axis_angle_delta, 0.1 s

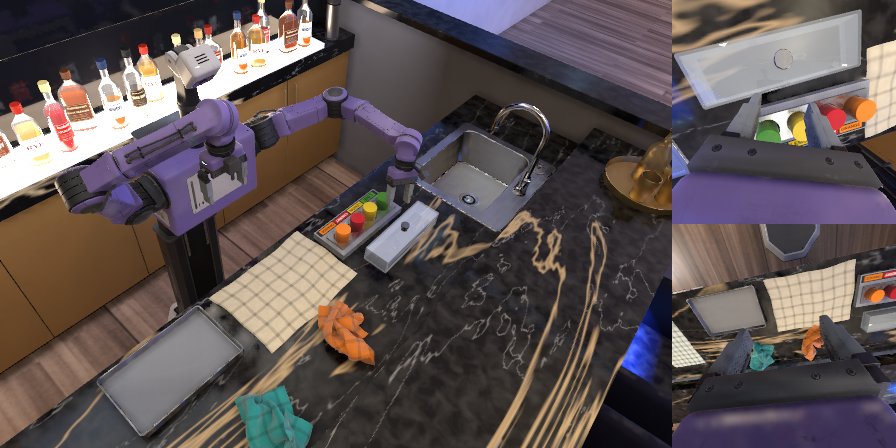R 340 -116 435, 0 0 -100, 0 100 0, 94. L 528 447 142, 18 -22 -96, -39 -91 14, 61. Base. Camera 1069 -627 1261, -40 55 -73, 75 66 8

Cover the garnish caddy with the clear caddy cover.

right position: 0.0 0.0 0.0
left position: 2.4 -1.0 -0.3; rotation: 0.34 0.45 0.83 10.9; gripper: 6.0
base: 0.0 0.0 0.0
